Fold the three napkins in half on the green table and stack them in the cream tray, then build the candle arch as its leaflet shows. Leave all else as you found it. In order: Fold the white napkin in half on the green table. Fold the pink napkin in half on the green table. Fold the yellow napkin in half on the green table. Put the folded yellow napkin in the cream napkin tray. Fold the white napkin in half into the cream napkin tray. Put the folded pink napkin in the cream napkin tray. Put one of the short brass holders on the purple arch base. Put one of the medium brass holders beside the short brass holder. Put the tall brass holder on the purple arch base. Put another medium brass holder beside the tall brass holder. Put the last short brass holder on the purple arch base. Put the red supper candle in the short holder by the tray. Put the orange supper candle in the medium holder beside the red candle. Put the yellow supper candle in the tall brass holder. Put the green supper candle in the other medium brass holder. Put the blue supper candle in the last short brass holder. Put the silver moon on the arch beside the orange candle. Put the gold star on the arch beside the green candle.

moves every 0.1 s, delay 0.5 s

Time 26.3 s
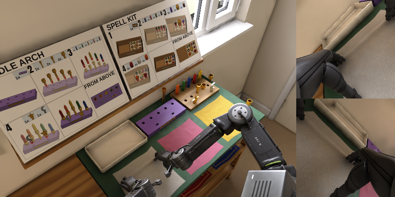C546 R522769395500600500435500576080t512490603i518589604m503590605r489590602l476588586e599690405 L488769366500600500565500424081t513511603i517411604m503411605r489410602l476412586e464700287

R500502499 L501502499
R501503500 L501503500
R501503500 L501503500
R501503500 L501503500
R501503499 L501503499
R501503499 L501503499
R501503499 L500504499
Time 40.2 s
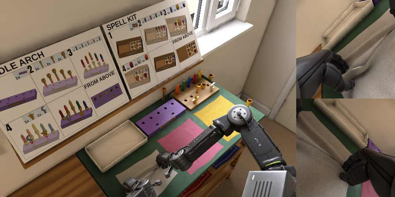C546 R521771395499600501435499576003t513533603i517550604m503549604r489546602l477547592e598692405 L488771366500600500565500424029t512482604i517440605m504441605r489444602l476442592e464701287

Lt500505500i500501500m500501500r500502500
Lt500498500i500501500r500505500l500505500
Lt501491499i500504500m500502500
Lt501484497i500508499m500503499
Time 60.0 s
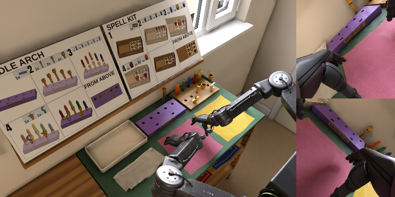C546 R573763445500600500435500576080t512489603i518589604m503590605r490590602l476588586e654687451 L539763416500600501565501424081t513511603i518413605m503410605r489410602l477414587e521691335

R502504497
hold
hold
L500499500
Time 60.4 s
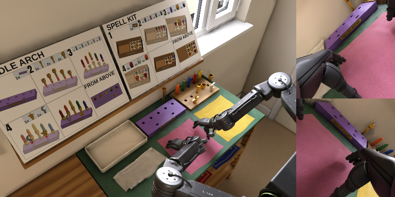C546 R576768443500600500435500576080t512489603i518589604m503590605r490590602l476588586e654689451 L542768413500600500565501424081t513511603i518413605m503410605r489410602l477414587e520694336

hold
R501500500
R501501500 L501501499
R501502499 L501502499
R500503499 L501503499
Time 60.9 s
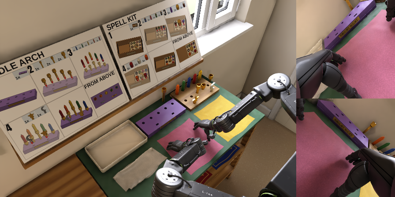C546 R576769442500600500435500576080t512489603i518589604m503590605r490590602l476588586e654690451 L542769413500600500565500424081t513511603i518413605m503410605r489410602l477414587e520695335

R500504499 L500503499
R500504500 L500503499
R501503499 L501503499
R501503499 L501503499
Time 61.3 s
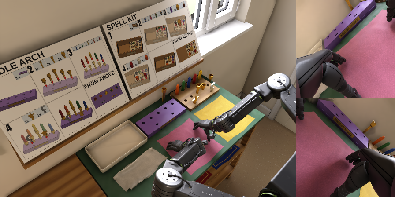C546 R576769442500600500435500576080t512489603i518589604m503590605r490590602l476588586e654690451 L542769413500600500565500424081t513511603i518413605m503410605r489410602l477414587e520695336

R501503499 L501504500
R501504499 L500504500
Rm500499500
hold
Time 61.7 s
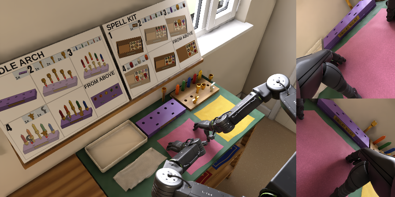C546 R576771442500600500435500576080t512489603i518589604m503590605r490590602l476588586e654691451 L542770413500600500565500424081t513511603i518413605m503410605r489410602l477414587e520696336

L500503500499500499500m500501500
R500503500m500498501
hold
Rt501501500m501497501 Lt500499500i500497499
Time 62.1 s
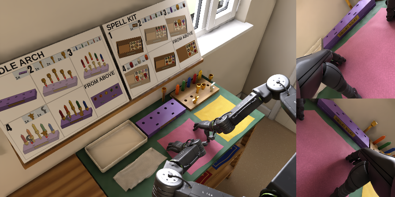C546 R576771442499600501435499576080t512489603i518589604m503591605r490590602l476588586e653692451 L542771413499600501565501424081t513511603i518413605m503410605r489410602l477414587e520696336

Rt501503501i500499500m501495501r500498500l500499501 Lt500498501i500499500m501502501r500503500l499499500
R501503500499500499500 Lt500497501m501503501r500502500
Rt500505502i500498501m500494501r500498500l500498501 Lt500495502i500503501m501505501r500502500l499500500
Ri500498501r500498500 Lt500486504i499506502m500506502r500506500l500503502
Rm500494501 L501502499t501471504i499514503m500510502
Rt500511503i500493502r500496500l500499501 Lt501462502i499519503m500513501r500505500l501503502
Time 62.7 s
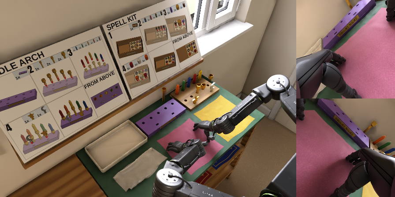C546 R576771442499600501435499576080t512489603i518589604m503590604r490590602l476588586e653692451 L542771413499600501565501424081t513511603i518412605m503410604r489410602l477414587e520697336

R501502499t500523504i499487503m500491502r500494500l500496502 Lt501467501i500515502
Rt501535502i499481502m500487501 L499503499t501480500i500508501r500503500l500503501
R500503500t501538501i499480501m500487501r500497500l500496502 L498503500t501489500i500503500m500501500r500503500l500502501
Rt502535498i500484499m500490500r500497500l500497501 L498503501t501497500i500499499m500498500r500501500
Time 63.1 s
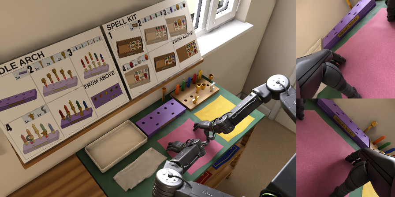C546 R576771442499600501435499576080t513490603i518587605m503590604r490587602l476586587e653692451 L542771413499600501565501424081t513507604i517415606m503411605r489415603l476416588e520697336

Rt502524497i500489498m500494499r500495500l501496502 Lt500516498i500491498m500495500r500498500l500496498
R500504502t502515497i500495498m500498499l501496502 Lt500512498i500490498m500501499r500501500l499500500
Rt502512496i500496498m500495499r499492500l500493502 L500502500t500504500i500496500m500505500r500505500l500503501
R500502502t502506497i500501499m500497500r499491500l500491501 Lt500493500i500504501m500507500
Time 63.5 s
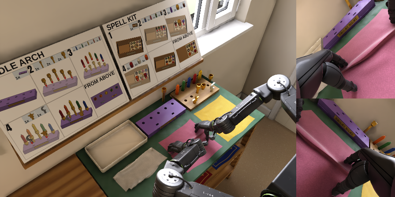C546 R576770442499600500435500576060t512504607i517574608m503580606r490581602l476582589e653692451 L543770413500600500565500424052t512490607i517427608m503423605r489420603l477421590e520696336

Rt501504498i501503500m500498500r500493500l499496500 L501502498t501485500i500510502m500507500
Rt501498500i501507501m500502501r500499500l500500499 Lt502472497i500516501m500508499
Rt500489501i500512501m500507501r500507500l500507499 Lt502471496i500515500m500508499r500501500l499499500
Rt500484500i500516500m500509500r500511500l500508499 Lt502478496i500510499r500502500
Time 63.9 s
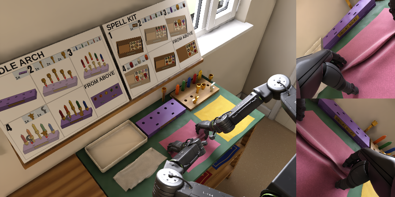C546 R576770442500600499435501576042t512513606i517562606m503573605r490576602l477577591e653691451 L542771413500600500565500424063t512496606i517418606m503422605r489420603l477421590e521696336

Rt500485499i500514499m500508500r500509500l501506499 Lt501487494i500517495m500512499r500505500l499503500
Rt500486499i500510499m500506500r500505500l501503499 L501502499t500500498i500512497m500512500r500510500l500509500
Rt500489498i500504499m500505500l500502499 Li500511498m500513500r500514500l500513500
Rt500497499i500499500m500506500 Lt499506502i500504500r500517500l500515499
